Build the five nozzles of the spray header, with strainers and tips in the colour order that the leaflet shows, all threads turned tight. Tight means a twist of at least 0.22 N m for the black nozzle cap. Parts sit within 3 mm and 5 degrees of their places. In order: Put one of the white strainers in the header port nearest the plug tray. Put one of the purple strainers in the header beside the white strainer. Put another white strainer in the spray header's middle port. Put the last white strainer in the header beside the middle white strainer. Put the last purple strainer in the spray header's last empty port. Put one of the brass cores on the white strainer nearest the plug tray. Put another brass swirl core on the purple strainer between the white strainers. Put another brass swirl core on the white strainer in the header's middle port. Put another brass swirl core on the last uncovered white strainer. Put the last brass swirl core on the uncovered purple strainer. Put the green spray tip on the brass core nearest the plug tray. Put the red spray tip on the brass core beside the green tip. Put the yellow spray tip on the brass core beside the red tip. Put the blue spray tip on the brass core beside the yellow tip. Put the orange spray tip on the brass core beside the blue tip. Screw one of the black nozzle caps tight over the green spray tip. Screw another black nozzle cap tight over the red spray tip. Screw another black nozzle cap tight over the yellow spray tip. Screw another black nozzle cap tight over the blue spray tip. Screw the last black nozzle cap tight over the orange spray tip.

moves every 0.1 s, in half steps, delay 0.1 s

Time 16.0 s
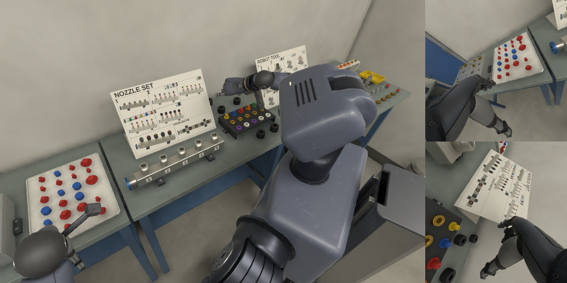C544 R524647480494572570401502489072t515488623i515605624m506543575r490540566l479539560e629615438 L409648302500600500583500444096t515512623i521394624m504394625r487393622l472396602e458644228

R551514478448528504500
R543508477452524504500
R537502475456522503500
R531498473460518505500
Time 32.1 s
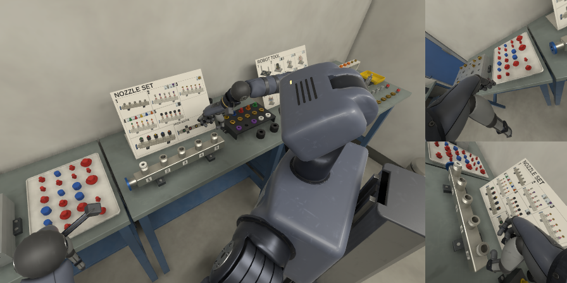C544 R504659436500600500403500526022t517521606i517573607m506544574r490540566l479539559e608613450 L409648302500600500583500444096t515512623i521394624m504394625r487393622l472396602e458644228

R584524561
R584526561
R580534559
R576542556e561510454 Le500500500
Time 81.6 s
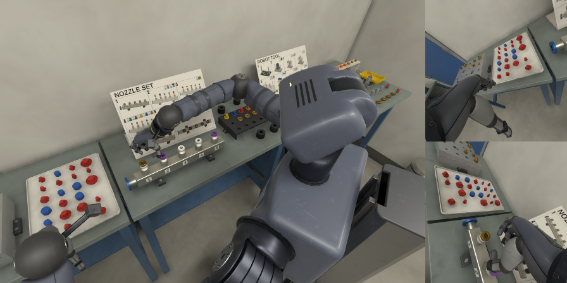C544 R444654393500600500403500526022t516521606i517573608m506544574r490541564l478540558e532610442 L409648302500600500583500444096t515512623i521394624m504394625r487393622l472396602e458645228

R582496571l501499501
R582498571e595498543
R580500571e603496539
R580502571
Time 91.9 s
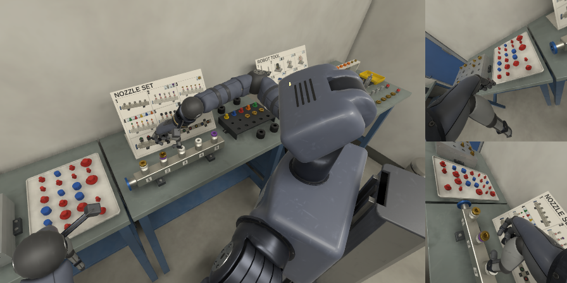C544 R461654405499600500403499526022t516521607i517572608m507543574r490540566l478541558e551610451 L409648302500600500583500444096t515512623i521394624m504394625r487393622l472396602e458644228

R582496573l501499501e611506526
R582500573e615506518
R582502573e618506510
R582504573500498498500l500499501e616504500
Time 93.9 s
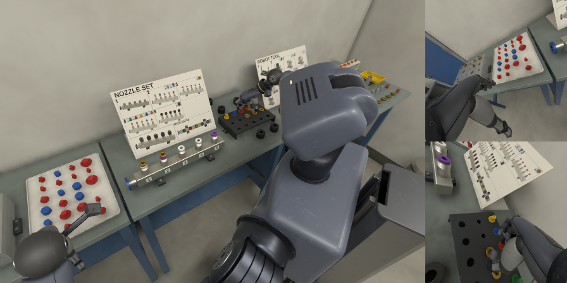C544 R544672480500600500403500524022t516521607i517572608m507543574r490540566l479539559e634613434 L409648302500600500583500444096t515512623i521394624m504394625r487393622l472396602e458644228

R506536504
R500526500
R500520500
R500514500
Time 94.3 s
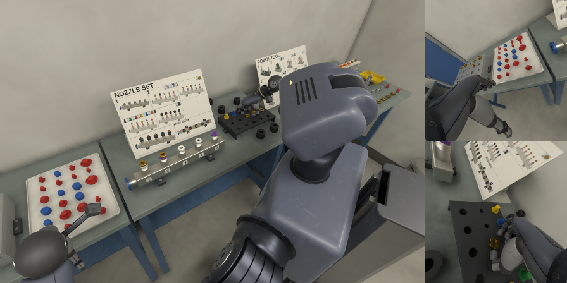C544 R545680481500600500403500524022t516521607i517572608m507543574r490540566l479539559e633613435 L409648302500600500583500444096t515512623i521394624m504394625r487393622l472396602e458644228

R500510498
hold
hold
hold
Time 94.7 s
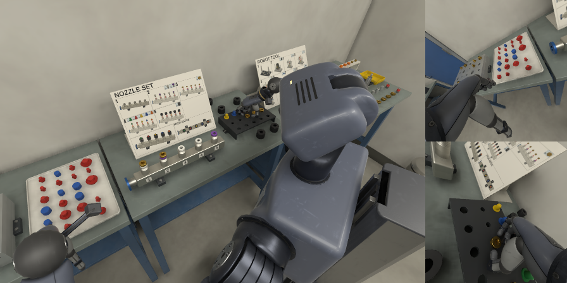C544 R545681481500600500403500525021t517522606i517572607m507543574r490540566l479539559e633613435 L409648302500600500583500444096t515512623i521394624m504394625r487393622l472396602e458644228

hold
Rt501501499
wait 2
R500502500500502500500t501505500i501496500
hold
R500502500500502498500i500495501
Ri500496500
Ri500496501
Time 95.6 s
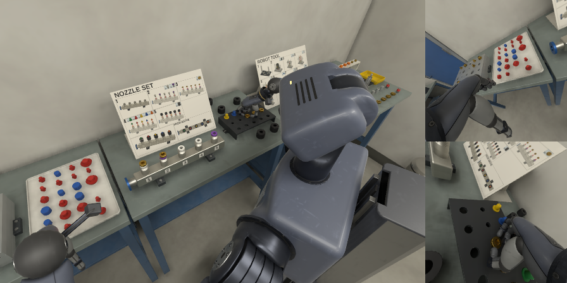C544 R545681481500600500403500526014t518526606i517567607m507543574r490540566l479539559e633613435 L409648302500600500583500444096t515512623i521394624m504394625r487393622l472396602e458644228

Rt500502500i501495500
Rt499499500i500500501
Rt499501499i500499499m500500499r500500499l500500499
Rt500503499i500498499m500500497r500500497l500500497
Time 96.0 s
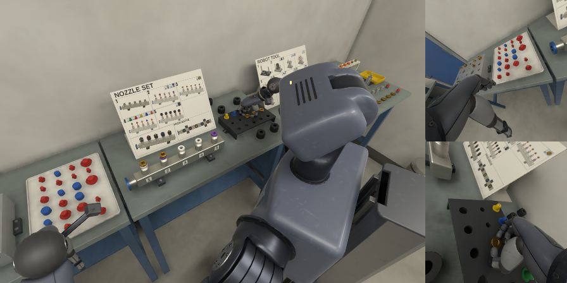C544 R545681481500600500403500526013t517526606i518565607m507543574r490540566l479539559e633613435 L409648302500600500583500444096t515512623i521394624m504394625r487393622l472396602e458644228

hold
R500496500t501503499i501496499m500500497r500500497
R502488500t500503499m500500497r500500497l501501498
R500480500t500503499m500500497l501501498
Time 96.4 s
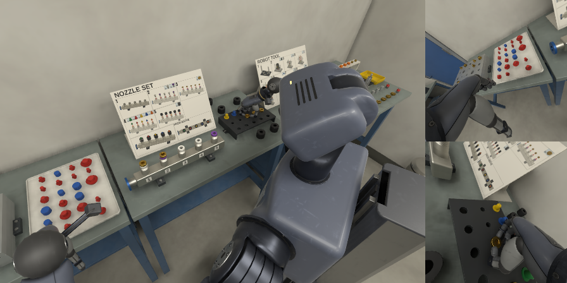C544 R546680481500600500403500526012t518528606i518565607m507543570r490540562l479539556e633613434 L409648302500600500583500444096t515512623i521394624m504394625r487393622l472396602e458644228

R498472498m500500497r500500497l501501498
R492458492i500495499m500500497r500501497l500500498
R481446483
R463440465
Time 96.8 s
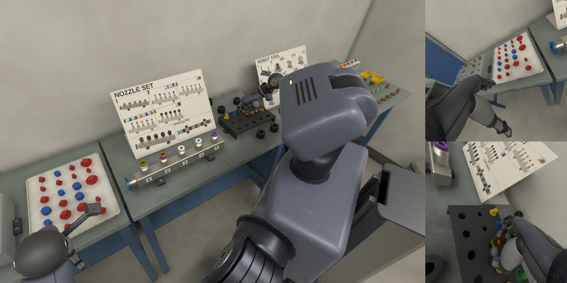C544 R544672480500600500403500526011t518528606i517565608m507543566r490541559l479540553e634612434 L409648302500600500583500444096t515512623i521394624m504394625r487393622l472396602e458644228

R444442448m500501498r500501499l500501499
R432450436
R428458432
R426466430
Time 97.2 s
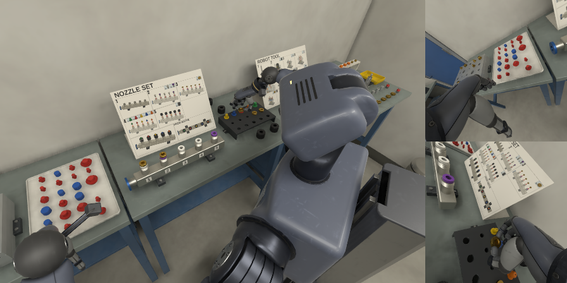C544 R531661467500600501403500526012t518528607i517565608m507544565r490541558l478541553e630612437 L409648302500600500583500444096t515512623i521394624m504394625r487393622l472396602e458644228

R426472428498498500500
R426476428
R424478428
R424480426
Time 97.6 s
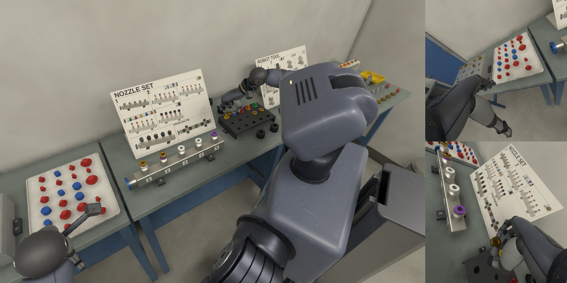C544 R515656452500600500403500525012t518528607i517565608m507544565r490541558l478541553e618613445 L409648302500600500583500444096t515512623i521394624m504394625r487393622l472396602e458644228

R424482426e419496539 Le500498500
R424486426e409490535
R422488428
R424490426
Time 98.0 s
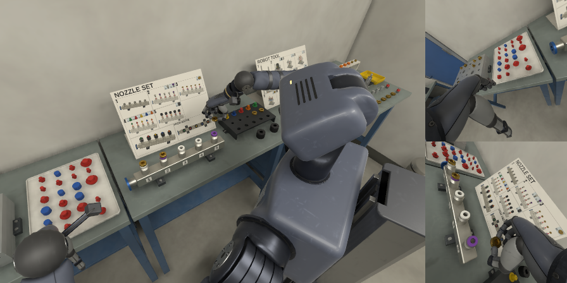C544 R498652436501600500403501525012t518528607i517565608m507544565r490541558l478541553e599612453 L409648302500600500583500444096t515512623i521394624m504394625r487393622l472396602e458644228

R424492426500500502500
R424496426
R424500426
R424504426e386492496
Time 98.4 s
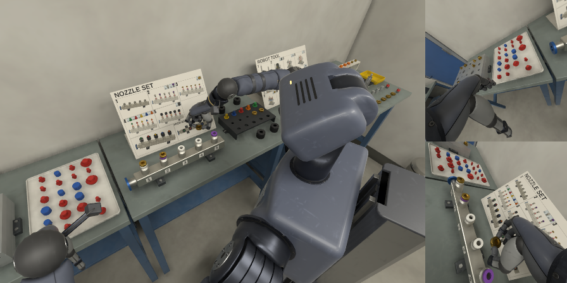C544 R484651422500600500403500525012t518528607i517565608m507544565r490541558l478541553e581612456 L409648302500600500583500444096t515512623i521394624m504394625r487393622l472396602e458644228

R426510430500498500500e394492489
R440518442
R461528459
R481530481
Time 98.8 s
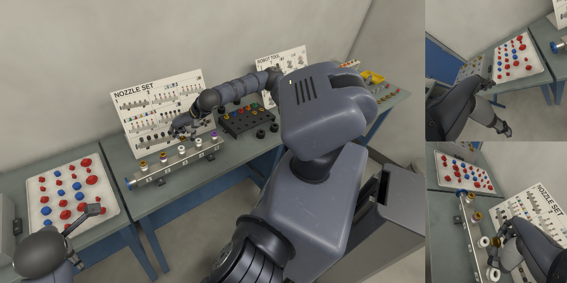C544 R469655408501600500403501525012t518528607i517565608m507544565r490541558l478541553e556612453 L409648302500600500583500444096t515512623i521394624m504394625r487393622l472396602e458644228

R494526496
R500518502
R502512500
hold
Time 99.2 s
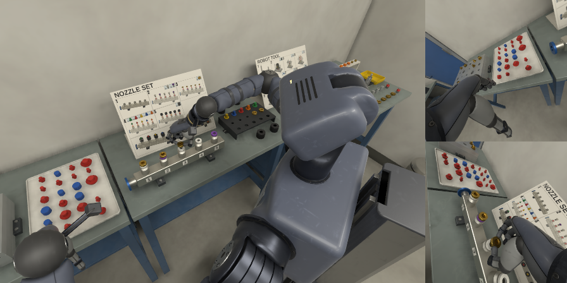C544 R469660407500600500403500525012t518528607i517565608m507544565r490541558l478541553e555614453 L409648302500600500583500444096t515512623i521394624m504394625r487393622l472396602e458644228

hold
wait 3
R500502502
hold
R500506502
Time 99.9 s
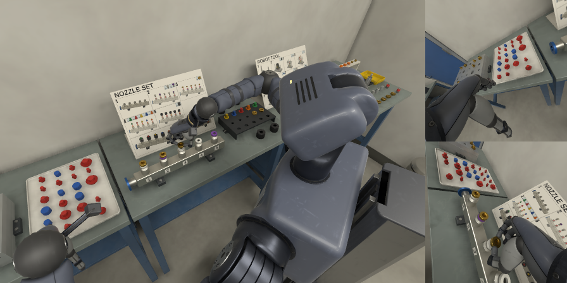C544 R469660407500600500403500524012t518528607i517565608m507544565r490541558l478541553e556614453 L409648302500600500583500444096t515512623i521394624m504394625r487393622l472396602e458644228

R500510502
R500512500
R500512500
hold
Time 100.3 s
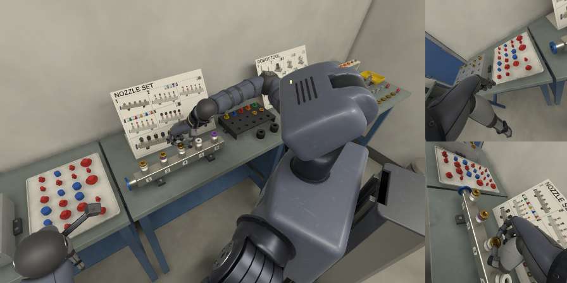C544 R469662407500600500403500525012t518528607i517565608m507544565r490541558l478541553e556616453 L409648302500600500583500444096t515512623i521394624m504394625r487393622l472396602e458644228

R500502500
hold
hold
R502500500500502500500t500501500i500497499
Rt500500501i500499500
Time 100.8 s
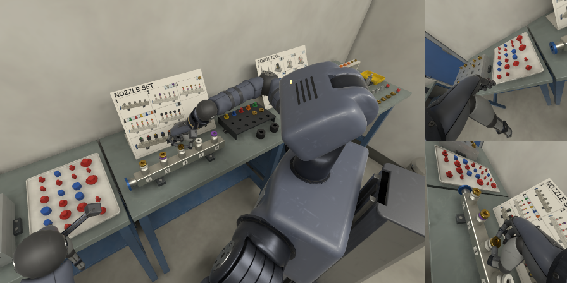C544 R469663407500600500403500525012t518528607i517565608m507544565r490541558l478541553e556616453 L409648302500600500583500444096t515512623i521394624m504394625r487393622l472396602e458644228

R500500500500502500500t500498500i500502500
Rt500497501i500503500
Rt499496500i499504500
Rt499494500i499506500m500500502r500500502l500500502
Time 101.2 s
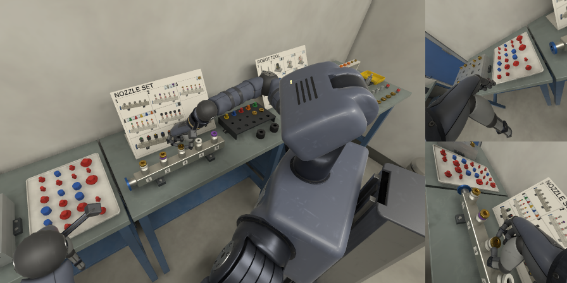C544 R469663407500600500403500526016t518525607i517568608m507544565r490541558l478541553e555616453 L409648302500600500583500444096t515512623i521394624m504394625r487393622l472396602e458644228

R500496500t499496499m500499506r500500503l500500503
R500490500i500503499m500499507r500500504
R500480500m500500506r500500504l500500503
R504472502m500500504l501498503
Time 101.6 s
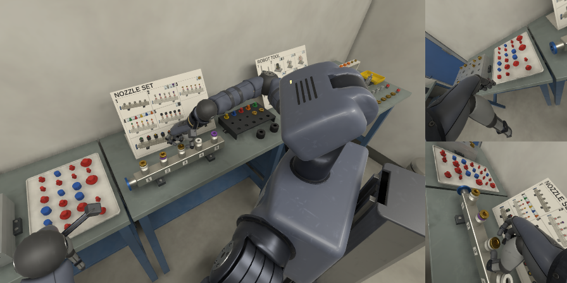C544 R469661407500600500403500526022t517521607i517572608m507543571r490541562l478541556e555615453 L409648302500600500583500444096t515512623i521394624m504394625r487393622l472396602e458644228

R516468513l501498503
R533468531r500500502l501499503
R554474548m500500501e576482514
R570484562l500500501
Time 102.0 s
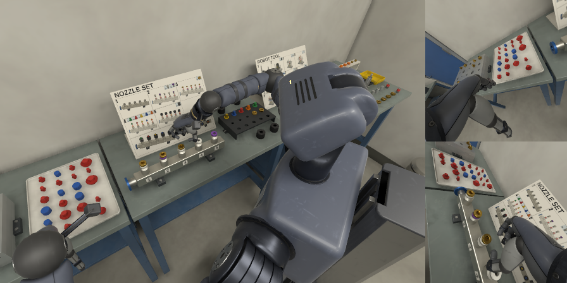C544 R475654413500600500403500526022t517521606i517572607m507543574r490541565l479539559e565612455 L409648302500600500583500444096t515512623i521394624m504394625r487393622l472396602e458644228

R578490570r500499501
R578494572
R578500572
R576502570
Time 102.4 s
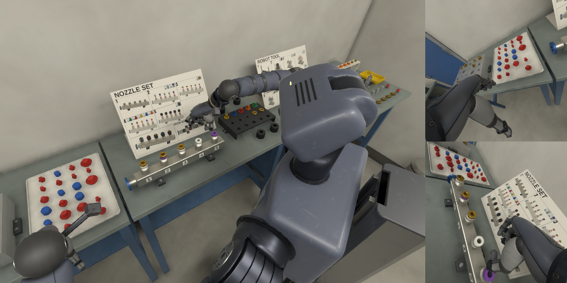C544 R489653427500600500403500526022t517521606i517572607m507543574r490540566l479539560e583612456 L409648302500600500583500444096t515512623i521394624m504394625r487393622l472396602e458644228

R576504570
R576506572
R578508572
R578508572
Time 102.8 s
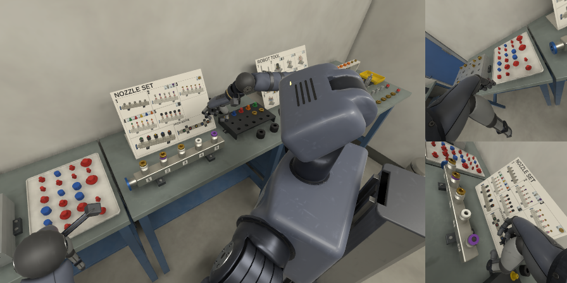C544 R508654444500600500403500526022t517521606i517572607m507543574r490540566l479539560e611614449 L409648302500600500583500444096t515512623i521394624m504394625r487393622l472396602e458644228

R576510570
R576512570500498500500
R576514570
R576518570
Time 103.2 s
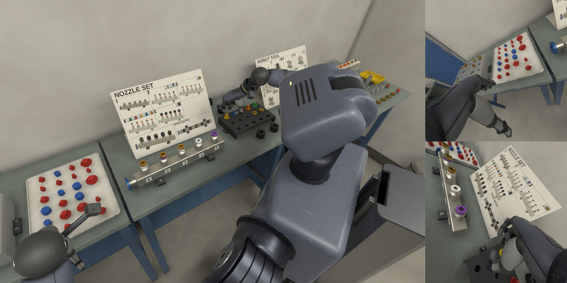C544 R524657459499600500403500525022t517521606i517572607m507543574r490540566l479539560e626613440 L409648302500600500583500444096t515512623i521394624m504394625r487393622l472396602e458644228

R576520570
R576522570e535502471
R574526568e529504475
R572530568e521502481
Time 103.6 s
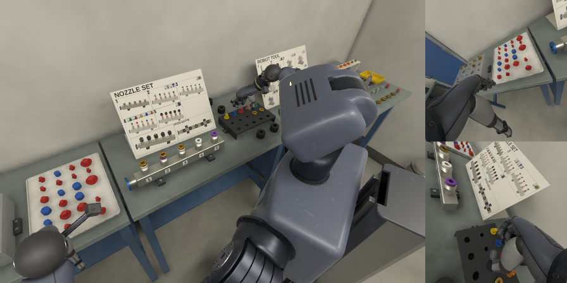C544 R540662474499600500403500525022t517521606i517572607m507543574r490540566l479539560e634613433 L409648302500600500583500444096t515512623i521394624m504394625r487393622l472396602e458644228

R572538566e518500485
R568546562e510504492
R550550546
R531552529
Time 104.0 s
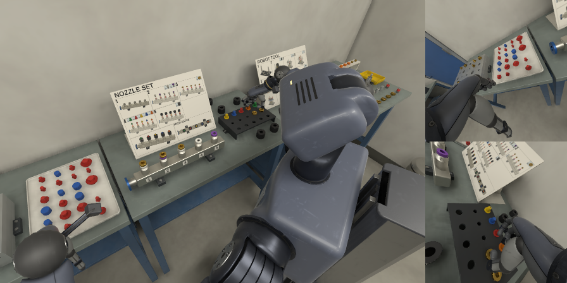C544 R553669485499600499403499525022t517521606i517572607m507543574r490540566l479539560e637613431 L409648302500600500583500444096t515512623i521394624m504394625r487393622l472396602e458644228

R514546514
R504536504
R500526498
R500520498
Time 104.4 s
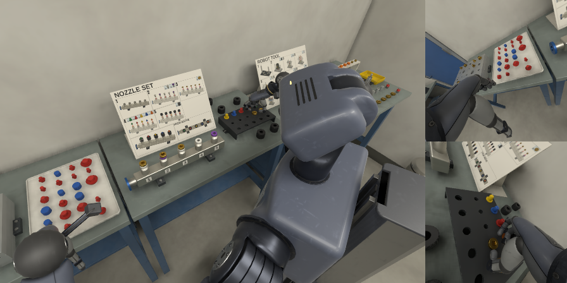C544 R555679488500600500403500525022t517521606i517572607m507543574r490540566l479539560e636613432 L409648302500600500583500444096t515512623i521394624m504394625r487393622l472396602e458644228

R500514500
R500510500
hold
hold
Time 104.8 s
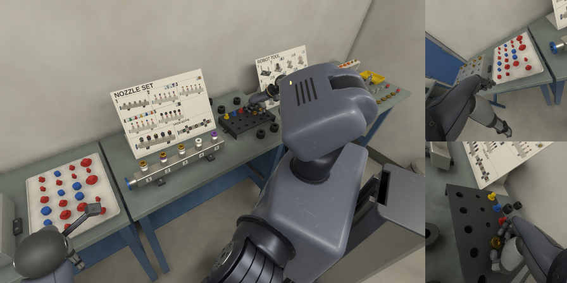C544 R555681488499600500403500525022t516521606i517572607m507543574r490540566l479539560e635613432 L409648302500600500583500444096t515512623i521394624m504394625r487393622l472396602e458644228

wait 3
Rt501505500i500496501
R500502500500502498500
hold
Ri500495500
R502504500500500500500t500502500i501495500
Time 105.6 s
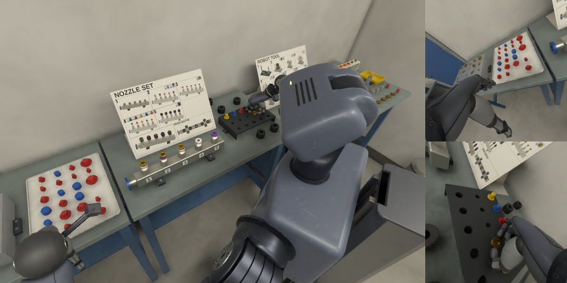C544 R555681488500600500403500526016t517525606i517568607m507543574r490540566l479539560e635613432 L409648302500600500583500444096t515512623i521394624m504394625r487393622l472396602e458644228

hold
R502502500i500500501
Ri500499500m500500499
Rt500502499i500497499m500500497r500500497l500500497
Rl501500497
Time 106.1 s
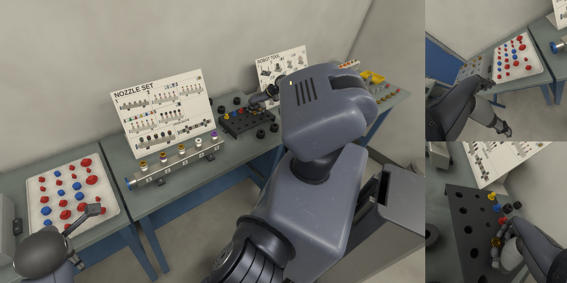C544 R555681488500600500403500526013t517527606i518565607m507543573r490540565l479539559e635613432 L409648302500600500583500444096t515512623i521394624m504394625r487393622l472396602e458644228

R502496500t500503499i500495499m500500497
R502490500m500500497r500500497l501501497
R500480500t500503499i501495499m500500497
R498470498m500500497r500500497
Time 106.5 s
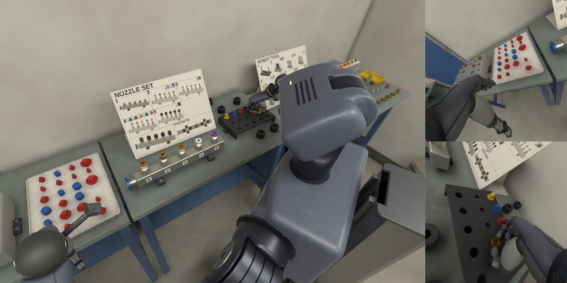C544 R556679488500600500403500526012t517528607i517565608m507543569r490540561l479540555e636613432 L409648302500600500583500444096t515512623i521394624m504394625r487393622l472396602e458644228

R490456492m500500497r500500497l500500498
R481446481
R461440463m500501498r499501498l500501498
R444440446
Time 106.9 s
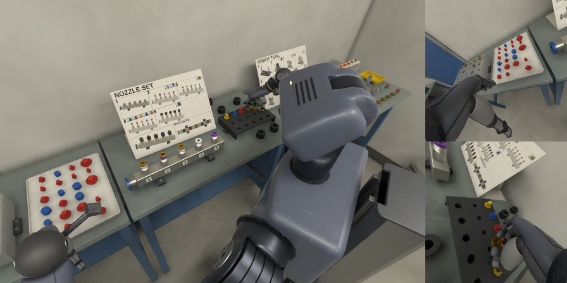C544 R551668484500600500403500526012t517528607i518565608m507544566r490540558l479540553e637613431 L409648302500600500583500444096t515512623i521394624m504394625r487393622l472396602e458644228

R432448432
R428458428m500500499r500502499
R424466426
R424470426
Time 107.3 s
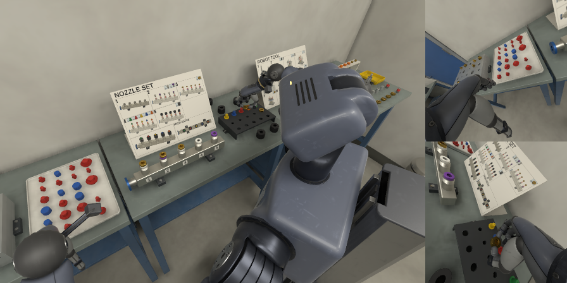C544 R536659469500600500403500526012t517528607i518565608m507544565r490542557l479541552e633612434 L409648302500600500583500444096t515512623i521394624m504394625r487393622l472396602e458644228

R424474424
R424478424
R422482424
R421484422498498502500
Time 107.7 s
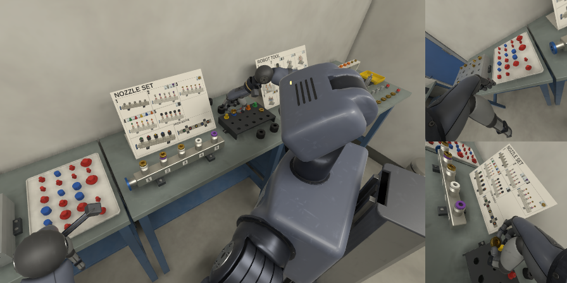C544 R520654453500600500403500526012t517528607i518565608m507544565r490543557l479541552e623613442 L409648302500600500583500444096t515512623i521394624m504394625r487393622l472396602e458644228

R421486422e421502545
R421488422e411496545 Le500498500
R421492422500500500500e401494541
R421496422e393496535
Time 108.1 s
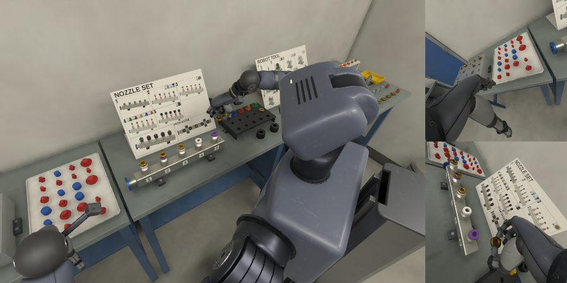C544 R503652436500600500403500525012t517528607i518565608m507544565r490543557l479541552e605613451 L409648302500600500583500444096t515512623i521394624m504394625r487393622l472396602e458644228

R421504422e387494528
R426510426e389498520
R440518442
R459528457
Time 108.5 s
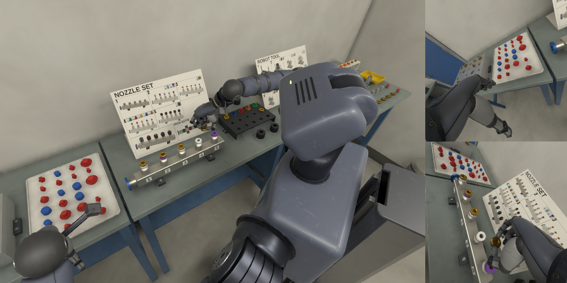C544 R488654421500600500403500525012t517528607i518565608m507544565r490543557l479541552e582612456 L409648302500600500583500444096t515512623i521394624m504394625r487393622l472396602e458644228

R479528479
R494526492
R500518500
R502512500
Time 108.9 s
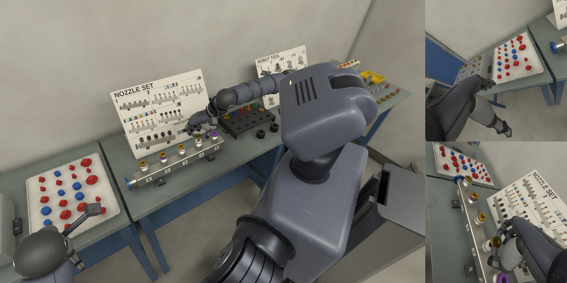C544 R485659418500600499403500525012t517528607i518565608m507544565r490543557l479541552e578615456 L409648302500600500583500444096t515512623i521394624m504394625r487393622l472396602e458644228

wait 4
R500500500
hold
hold
R500502502
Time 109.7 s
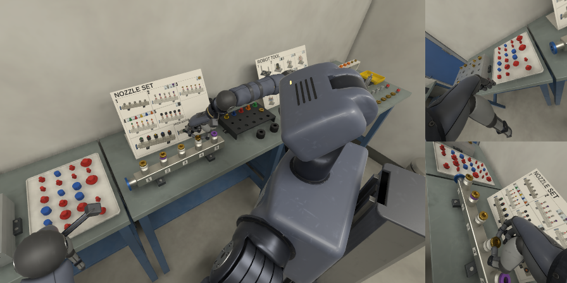C544 R485660418500600499403500525012t517528607i518565608m507544565r490543557l479541552e578615456 L409648302500600500583500444096t515512623i521394624m504394625r487393622l472396602e458644228

hold
R500506502
R500510500
R500512500
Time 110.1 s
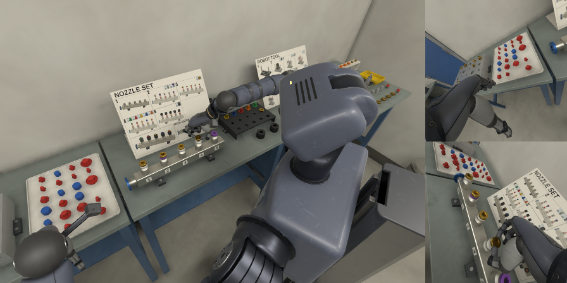C544 R485661418500600499403500525012t517528607i518565608m507544565r490543557l479541552e578616456 L409648302500600500583500444096t515512623i521394624m504394625r487393622l472396602e458644228

R500512500
hold
hold
hold
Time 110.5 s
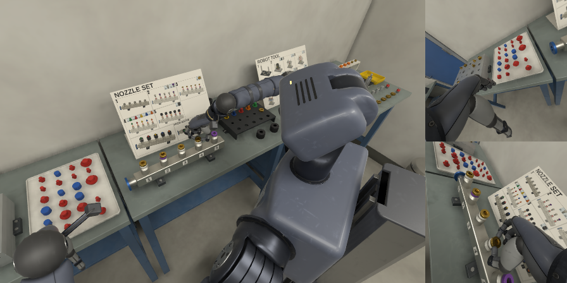C544 R485663418500600499403500525012t517528607i518565608m507544565r490543557l479541552e578616456 L409648302500600500583500444096t515512623i521394624m504394625r487393622l472396602e458644228

Rt500501500i500497499
R500500500502502500500t501500500i500499500
Rt500498500i500502500
Rt499497500i500503500
Rt499495501i500504500
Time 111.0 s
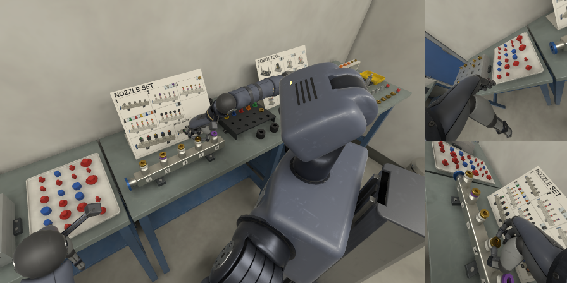C544 R485663418500600500403500526015t518526607i518567608m507544565r490543557l479541552e578616456 L409648302500600500583500444096t515512623i521394624m504394625r487393622l472396602e458644228

Rt499494500i499506500m500500502r500500502l500499502
R500496500t499496499m500499506r500498504
R502490500i499503499m500500506r500500504l500498505
R500480500m500500506r500498506
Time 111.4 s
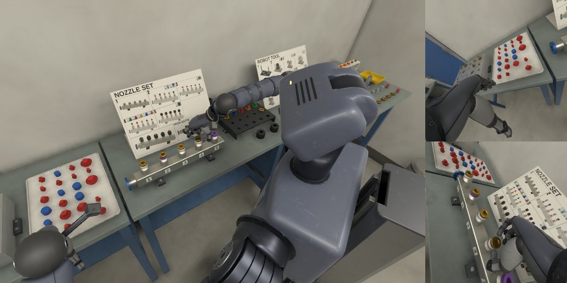C544 R485662418500600500403500526022t516521606i517572608m507543570r490541561l478540555e578616456 L409648302500600500583500444096t515512623i521394624m504394625r487393622l472396602e458644228

R504472502t500501500m500500504l500499504
R517468515
R535468531r500500502
R556474552m500500501l501500501
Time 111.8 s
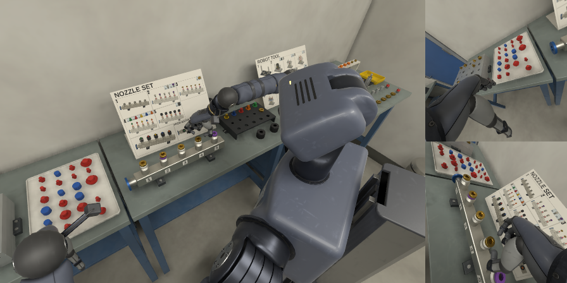C544 R489656422500600501403500526022t516521606i517572607m507543573r490540565l478539559e583614456 L409648302500600500583500444096t515512623i521394624m504394625r487393622l472396602e458644228

R572482566
R578490574
R578496574
R578502574
